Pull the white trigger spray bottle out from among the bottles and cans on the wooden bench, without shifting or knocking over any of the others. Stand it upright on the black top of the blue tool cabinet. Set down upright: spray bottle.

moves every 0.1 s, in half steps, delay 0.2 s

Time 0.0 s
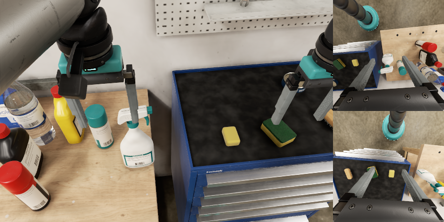C550 R565599327500600499401500488080e631550316 L473588316500600499401500489080e457534251

hold
L498508504506502498500
L494522512514508496500
L488536518520512494500
L486544522526514490500
L486546524532516490500
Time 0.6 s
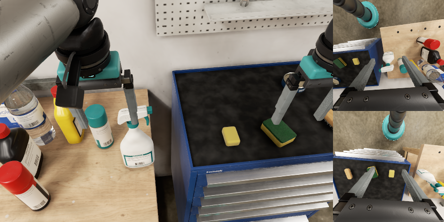C550 R565599327500600499401500488080e631550316 L472593319503600508400504494080e453540248

L486546524534516490500
L488544524532516490500
L488544524532516490478
L488546524532516490500
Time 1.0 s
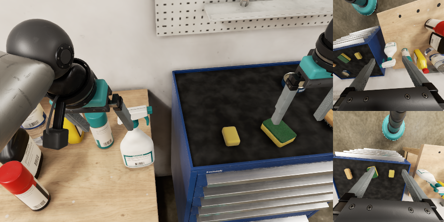C550 R565599327500600499401500488080e631550316 L469603324513594531401511508080e445561241

L488546524532518490500e512658494
L488546524532518490500
L488546522530516490500
L488544520530514490500
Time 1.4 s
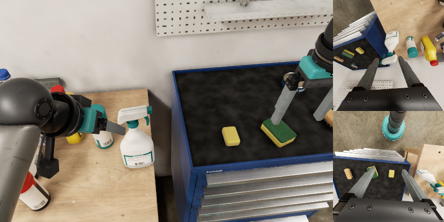C550 R565599327500600499401500488080e631550316 L467613329526583550404515525058e447595239

L488544520532516490500
L488544520532516490500
L488542522532516490500
L490542522532518492500
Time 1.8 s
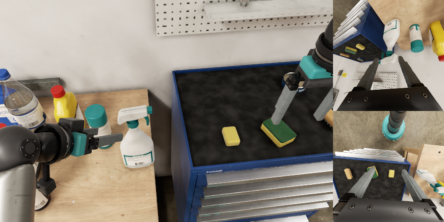C550 R565599327500600499401500488080e631550316 L464622333538566564409515539058e455613236

L492542520532518492500
L496542520532516490500
L500542520532516490500
L506542522532518492500
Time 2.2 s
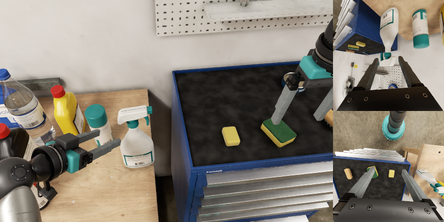C550 R565599327500600499401500488080e631550316 L462632338551546572416510554058e463623238

L510542522532518492500
L512538520526512492500
L514534516516508496500
L510522510508504498500
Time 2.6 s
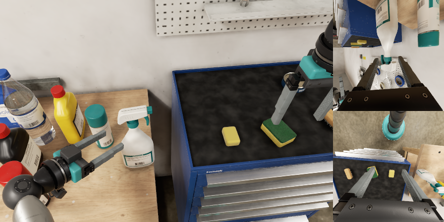C550 R565599327500600499401500488080e631550316 L464641343563525574423502564058e469629246

L504510504
hold
hold
L500500500
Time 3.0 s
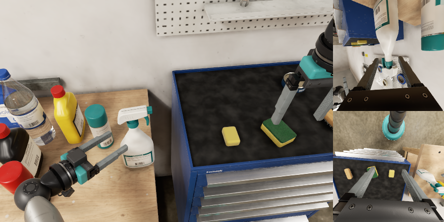C550 R565599327500600499401500488080e631550316 L465643344564522573425500566058e471630249

L508498508
L518498518
L530498530500498502500
L537496541
L537496541
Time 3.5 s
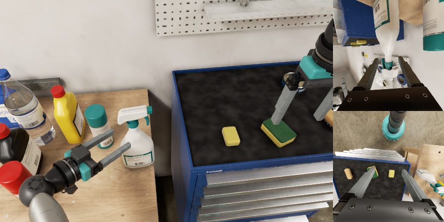C550 R565599327500600499401500488080e631550316 L469643348564523574424500565058e472631250

L531500536
L524500530
L518500522
L510500512
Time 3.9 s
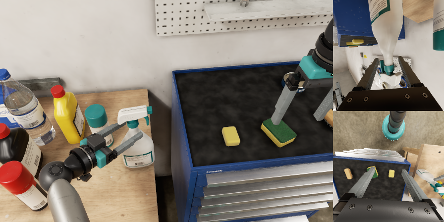C550 R565599327500600499401500488080e631550316 L476643356563523574424500565058e475632255

L504500502
hold
L498500498500500500467
hold
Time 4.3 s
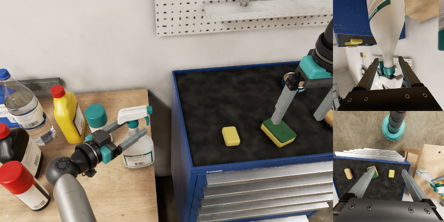C550 R565599327500600499401500488080e631550316 L477643357563523574424500565058e475633256

L500500500
hold
hold
hold
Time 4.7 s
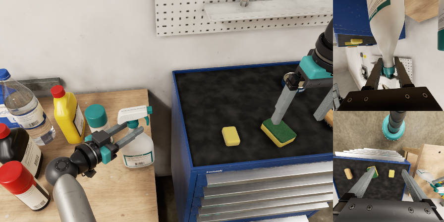C550 R565599327500600499401500488080e631550316 L477643357563523574424500565030e475633256

hold
L500492500500500500494
L500482500
L500466500
L500454500
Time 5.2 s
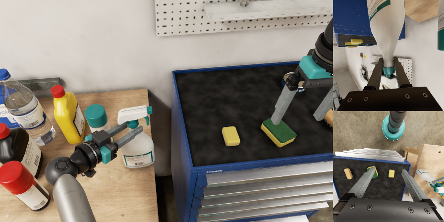C550 R564599327500600499401500488080e631550316 L477642357563524574424500565030e475632255

L500458500
L500470500
L498482500
hold
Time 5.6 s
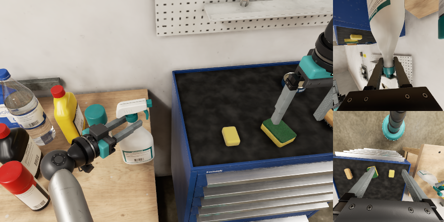C550 R564599327500600499401500488080e631550316 L477635357563524574424500565030e473631255

hold
hold
L508484504
L516468510
L528448520
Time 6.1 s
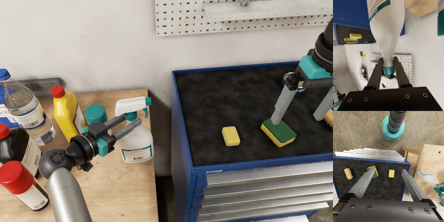C550 R564599327500600499401500488080e631550316 L477634357563523574424500565030e473631255

L540434531
L553428541502500498500
L563432547
L573444555
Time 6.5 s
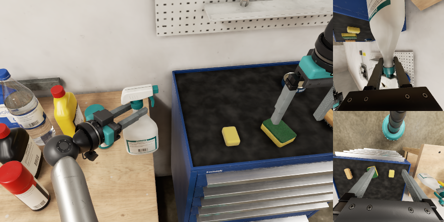C550 R564599327500600499401500488080e631550316 L484623363563524574424500565030e472629261

L577458559
L581472561
L583482563
L585490563
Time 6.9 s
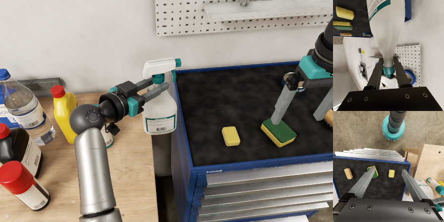C550 R564599327500600499401500488080e631550316 L503612377564523574424500565030e477627273

L583496565
L583498565
L585498565
L585498563
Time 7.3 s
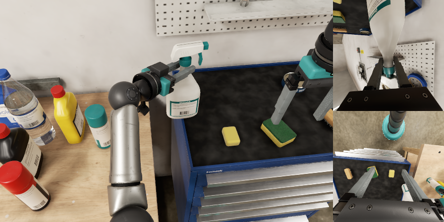C550 R565599327500600499401500488080e631550316 L519612389564523574424500565030e486625285

L581504559
L561524547
L540542531
L518542514
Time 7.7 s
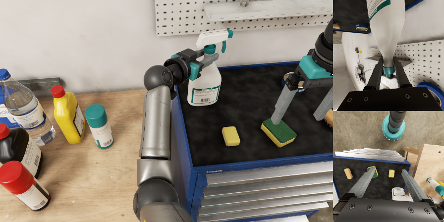C550 R565599327500600499401500488080e631550316 L536613403564523574424499565030e498621295

L506532502
L500524498
L500518498
L500508498
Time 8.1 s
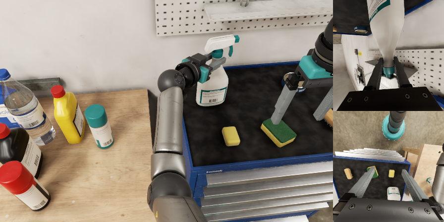C550 R565599327500600499401500488080e631550316 L540621406563523574424499565030e501622295

hold
hold
hold
L498506500498500500528
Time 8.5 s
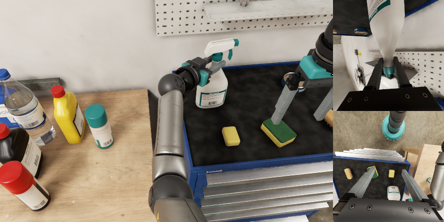C550 R565599327500600499401500488080e631550316 L540622406563522574424499565030e501622295

hold
L500504498498500500500
hold
hold
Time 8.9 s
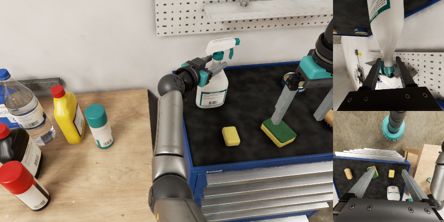C550 R565599327500600499401500488080e631550316 L540623406563523574424500565052e501622295

hold
L498502500
L492500492
L482500480
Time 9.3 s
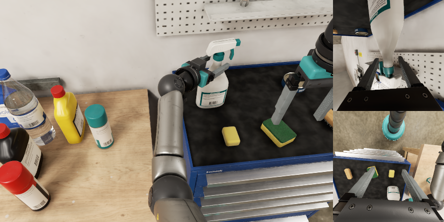C550 R565599327500600499401500488080e631550316 L540623405563523574424500565058e501622295

L474500470
L467500464500500500522
L457496451
L451492441
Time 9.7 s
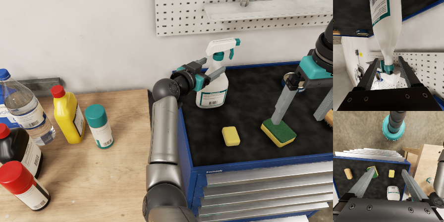C550 R565599327500600499401500488080e631550316 L534623398563523574424500565068e496626290

L451482441
L459476449
L471478464
L480484478
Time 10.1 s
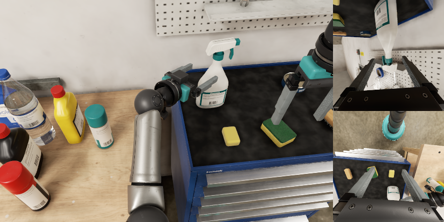C550 R565599327500600499401500488080e631550316 L525620387563523574424500565080e488630280

L490492490
hold
L500500500
hold
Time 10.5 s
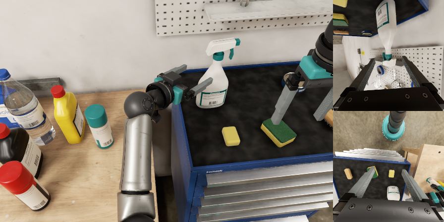C550 R565599327500600499401500488080e631550316 L522618384563523574424500565080e485630278

hold
hold
hold
hold
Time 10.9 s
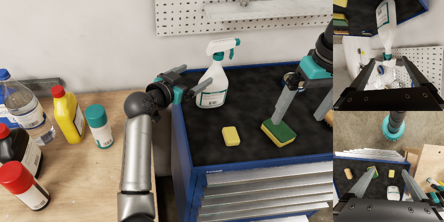C550 R565599327500600499401500488080e631550316 L522618384563523574424500565080e485630278

hold
hold
hold
hold
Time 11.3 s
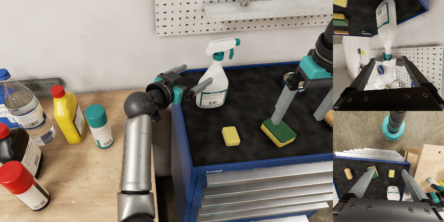C550 R565599327500600499401500488080e631550316 L522618384563523574424500565080e485630278

done
